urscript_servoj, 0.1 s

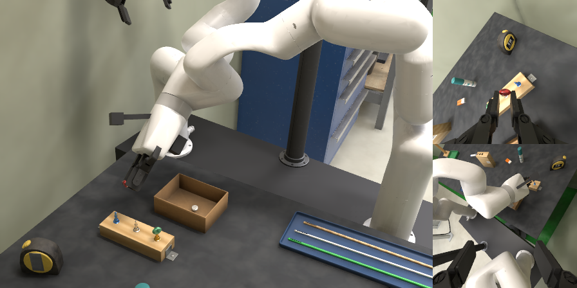R joints -19 -61 -8 128 35 109 -39, 226 -268 369, 25 59 -77, 54 -75 -39, 89. L joints 74 13 -15 115 -66 46 63, 456 -117 119, 79 1 -61, -41 -72 -55, 18. Camera 1057 433 740, -71 -43 -55, -54 84 4
servoj([-0.3266, -1.0707, -0.1410, 2.2334, 0.6046, 1.9008, -0.6787]) # right
rq_move(0) # right
servoj([1.2963, 0.2230, -0.2631, 1.9994, -1.1593, 0.7944, 1.1077]) # left
rq_move(204) # left

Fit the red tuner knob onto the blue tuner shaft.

servoj([1.3165, 0.2859, -0.2804, 1.9486, -1.2068, 0.8302, 1.5083]) # left
rq_move(254) # left
